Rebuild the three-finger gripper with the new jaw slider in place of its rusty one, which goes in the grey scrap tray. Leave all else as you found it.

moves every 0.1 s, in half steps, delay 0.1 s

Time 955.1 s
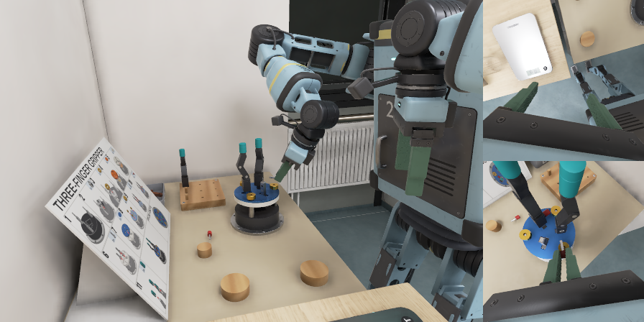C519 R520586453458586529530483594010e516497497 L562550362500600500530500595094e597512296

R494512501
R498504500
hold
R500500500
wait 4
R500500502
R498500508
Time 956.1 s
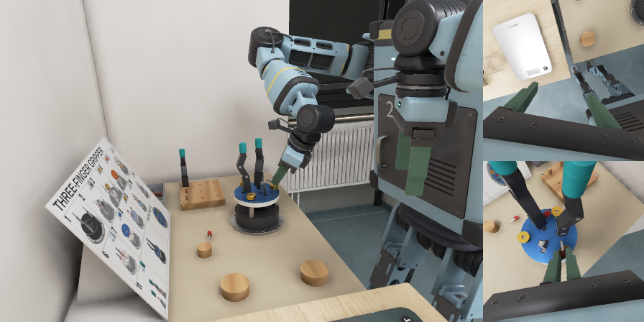C519 R520587454458586529530483594010e516498497 L562550362500600500530500595094e597512296

R496502509502498500500
R495502511
R494500509
R492500506
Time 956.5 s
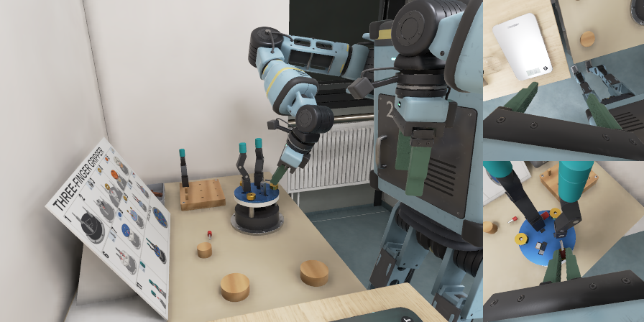C519 R519588456457586529529482594010e516498499 L562550362500600500530500595094e597512296

R491500504
R493500503
R494500501
R494500501
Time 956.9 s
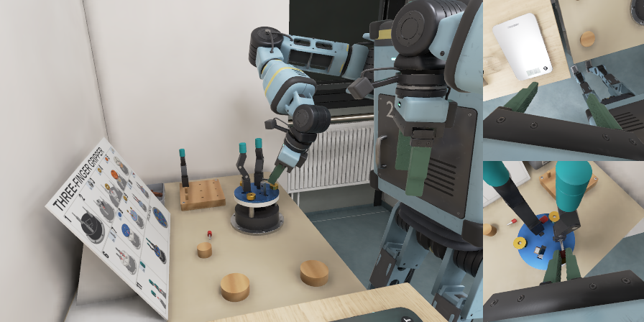C519 R517588456457586529529482594010e517498500 L562550362500600500530500595094e597512296

R493500503
R493500503
R491500502
R491500502
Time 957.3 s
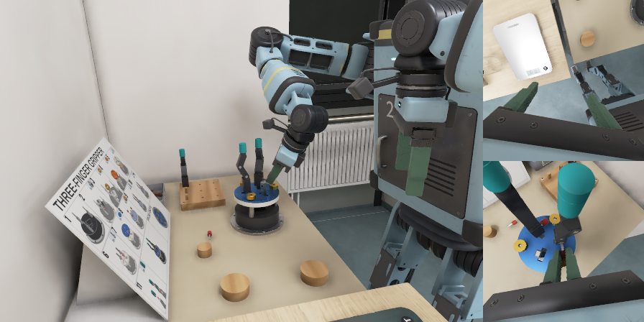C519 R516588457457585529529482594010e517498501 L562550362500600500530500595094e597512296

R491500502
R491500504
R493500503
hold
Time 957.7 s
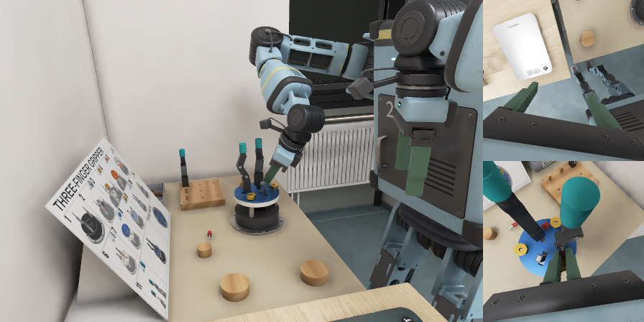C519 R514588457457586529529482594010e517498503 L562550362500600500530500595094e597512296

hold
R500500500
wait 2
R500500500500500500514
R500500500500500500507
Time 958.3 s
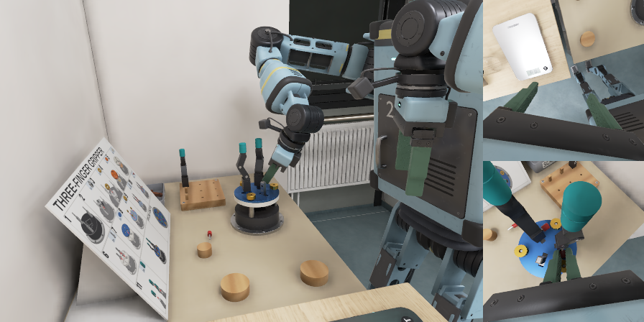C519 R514588458457586529529482594010e517498503 L562550362500600500530500595094e597512296

hold
hold
R504502499
R509502498
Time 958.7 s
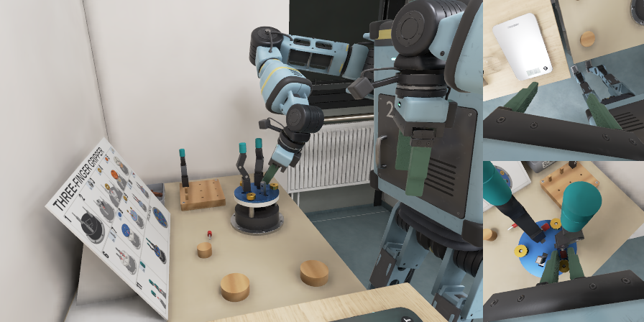C519 R514588458457585529529482594017e517498503 L562550362500600500530500595094e597512296

R511502496500500500491
hold
hold
hold
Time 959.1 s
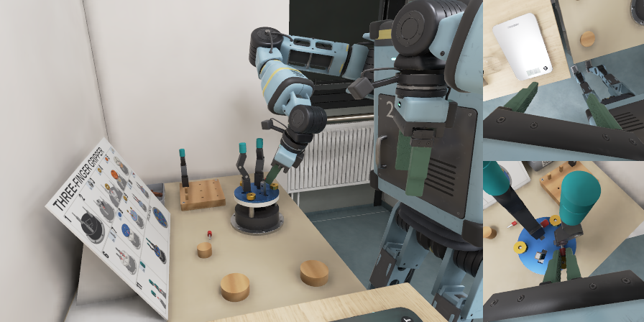C519 R515588457457585529529482594011e517498502 L562550362500600500530500595094e597512296

R498500502
R493500503
R491500502
R491500502e500506508
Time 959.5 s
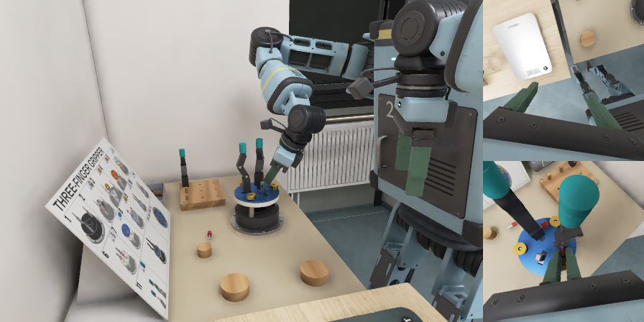C519 R514588457457586529529482594011e517498502 L562550362500600500530500595094e597512296

R491500502e499514512
R491500502e499516514
R491502504e499514512
R491502504
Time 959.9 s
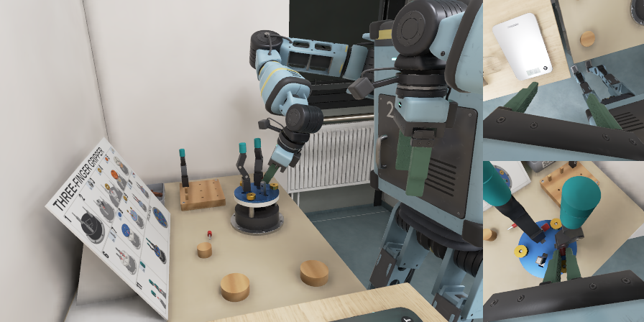C519 R513588458458586529529482594011e517500504 L562550362499600500530500595094e597512296

hold
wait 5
R496502501
R500500500500500500513
hold
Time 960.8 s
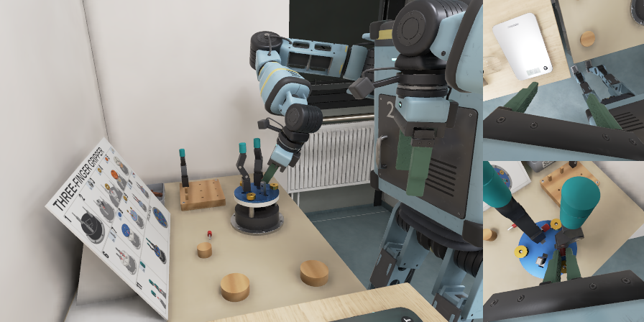C519 R513588458458586529529482594011e517501505 L562550362499600500530500595094e597512296

hold
hold
R502498498
R509490496
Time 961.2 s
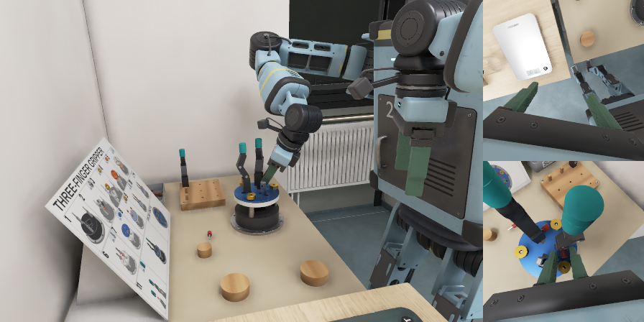C519 R513588458458586529529482594024e517501505 L562550362500600500530500595094e597512296

R519476490
R531450480500502502500
R537424472498504502500
R518402473492510498500
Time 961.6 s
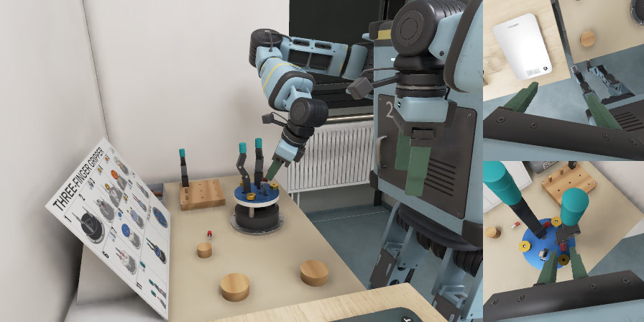C519 R518580454457586529530483594024e517495502 L562550362500600500530500595094e597512296

R495388478486518497500
R477380483484522496500e529438535
R473382484484520496500e529444533
R466382488484522496500e529454533
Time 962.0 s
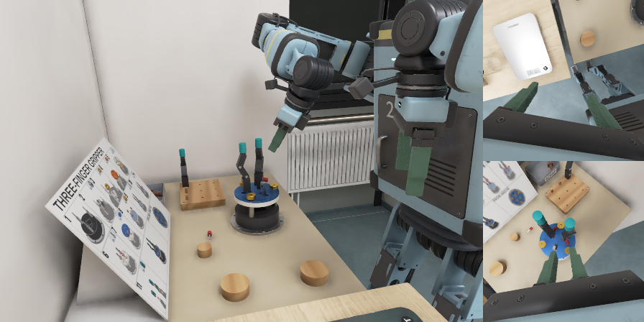C519 R517555450462589526541491591024e523482509 L562550362500600500530500595094e597512296

R456388496485524494510e525466534
R437404514483526494500e523480542
R420428537483528494500
R407456555485528494500
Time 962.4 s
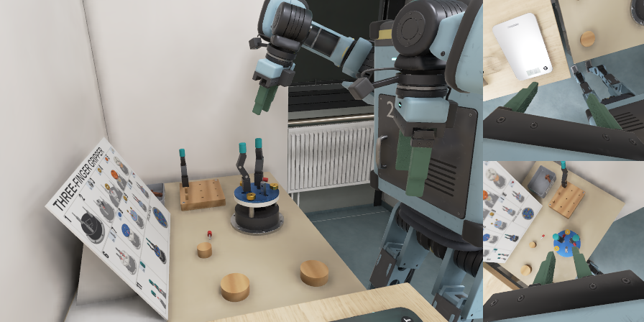C519 R508535450469593521555499584034e527478515 L562550362500600500530500595094e597512296

R400482568485526493500
R400498571487524495500
R402506572489522495500
R405518575489524495500 L500500500
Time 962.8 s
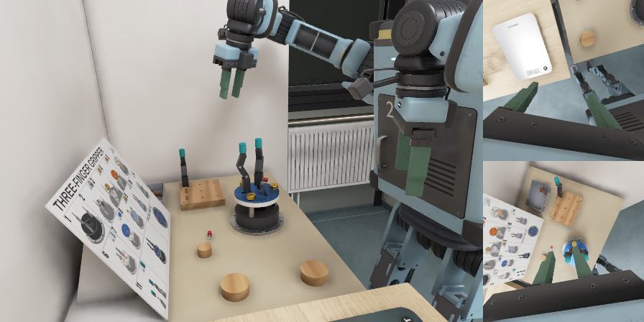C519 R485529465479597515572505569034e529484527 L562550362500600500530500595094e597512296

R408532578489524493500e498526518
R417548575489524493500e495528511
R425562575491526494500
R436576572491524494500
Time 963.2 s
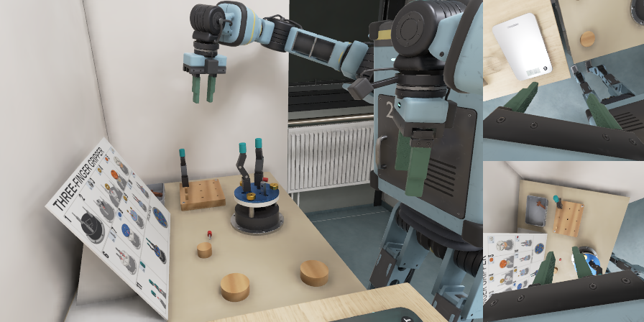C519 R468535479486598510582506557034e528489530 L562550362500600500530500595094e597512296

R445592570491524494500
R449594568491524494500
R452592565494524492500
R456588560494522492500
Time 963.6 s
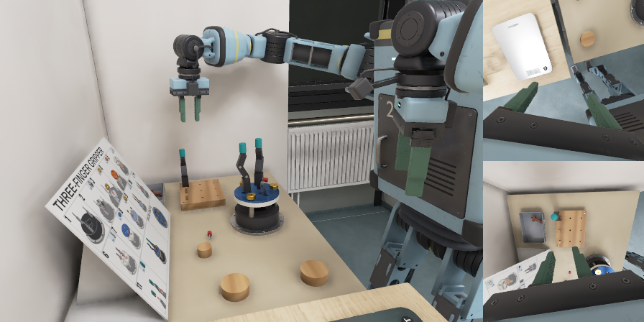C519 R455553495493600505591505540034e526499531 L562550362500600500530500595094e597512296

R459580554493518494500
R468564542495514495500
R476552533497512495500
R483534521498508498500
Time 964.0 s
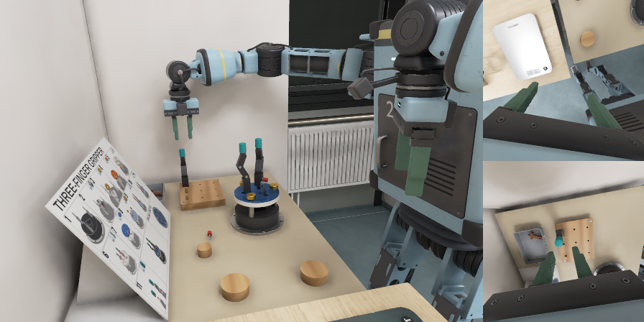C519 R446571507500600500597500526034e521510523 L562550362499600500530500595094e597512296

R489520512500506500500
R495508505
hold
hold
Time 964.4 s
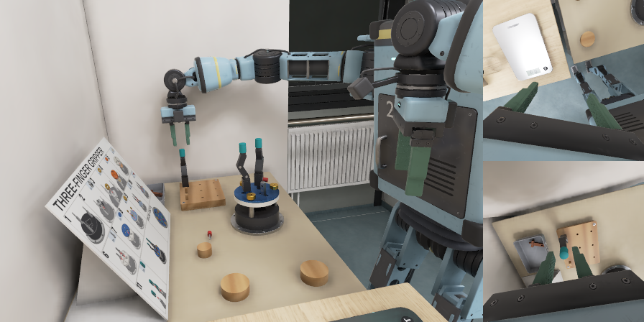C519 R444574510500600500598500522034e520512521 L562550362499600500530500595094e597512296

hold
hold
R498502500
hold
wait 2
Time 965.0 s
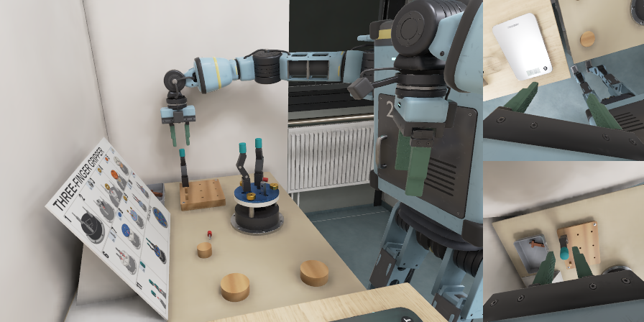C519 R443575510500600500598500522034e520513520 L562550362500600500530500595094e597512296

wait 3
R500514500
R500530502
R500552502
R498566502
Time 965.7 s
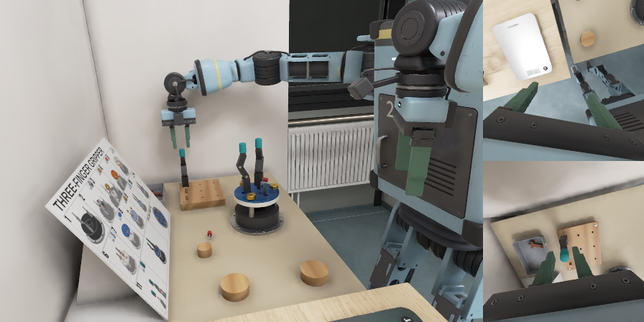C519 R443578510500600500598500522034e520514520 L562550362500600500530500595094e597512296

R500570500
R500560500
R500542500
R500524500500500500466
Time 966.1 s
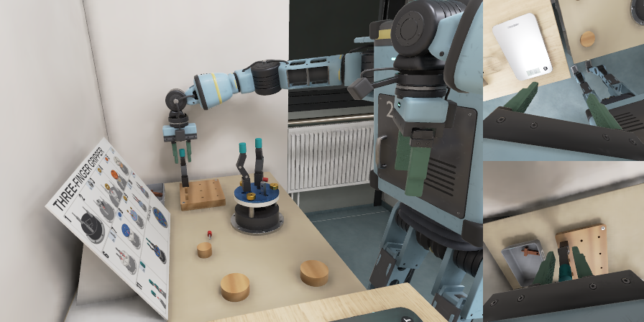C519 R443592510500600500598500522034e519522517 L562550362500600500530500595094e597512296

R500510500
hold
hold
hold
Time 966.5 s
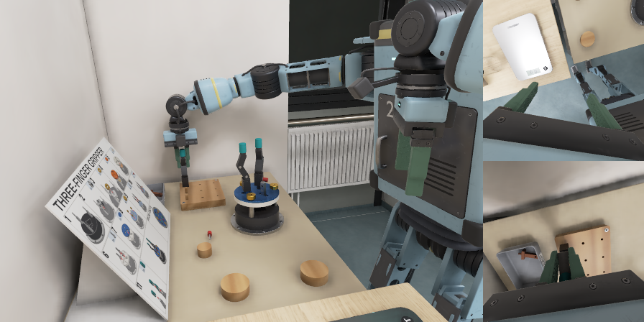C519 R443595510500600500598500522019e519524515 L562550362500600500530500595094e597512296

hold
R500496500
R500490500
R500486500
R500482500
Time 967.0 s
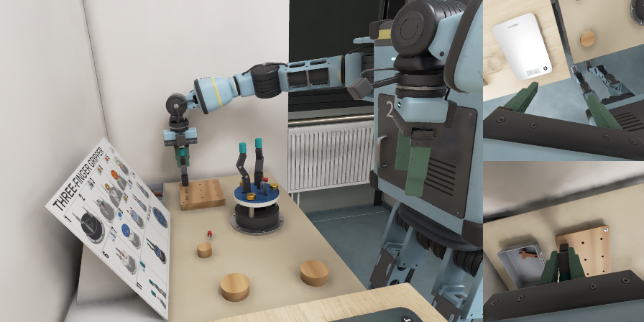C519 R443593510500600500598500522019e519523516 L562550362500600500530500595094e597512296

R501478496500502500500
R507468485500508500500
R517460471500518500500
R531460444500534500500e512456536
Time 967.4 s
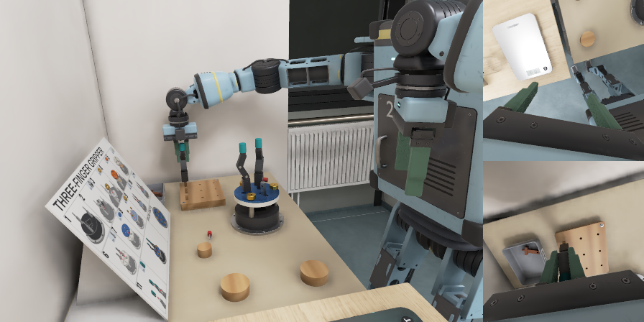C519 R444588508500600500598500518019e519520519 L562550362500600500530500595094e597512296

R547470418500550500500e512456529
R555474404498558500500e510464521
R558472398498562500500
R558476398500564498500
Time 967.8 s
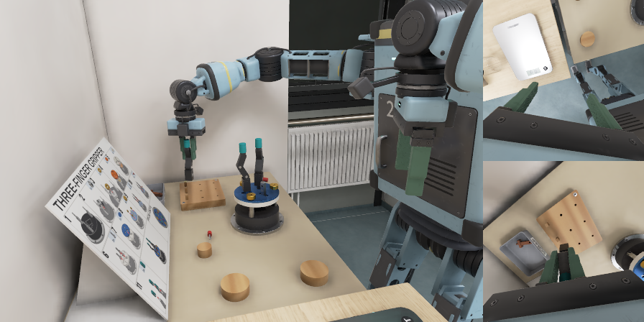C519 R454581490499600500598501480019e522511525 L562550362499600500530500595094e598511297

R556474398500562500500
R559472396498562500500
R559472396498564500500
R558472398500564500500e489470460
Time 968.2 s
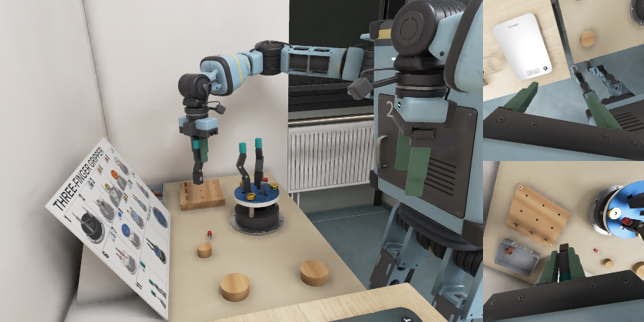C519 R469575465500600500575500433019e521505521 L562550362500600500530500595094e597512297

R558472400500562500500e488468454
R562470401498562500500e489470450
R563466404498564500500
R566464406498564500500
